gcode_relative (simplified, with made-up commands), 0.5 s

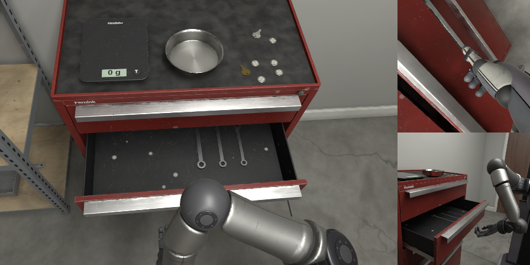R 374 -301 766, 0 -97 25, 0 -25 -97, 0, tips 54 81 67, 20 67 88, 4 71 93, -12 66 89. Camera 380 -87 1630, -11 -48 -87, -99 10 7

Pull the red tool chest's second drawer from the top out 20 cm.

M2
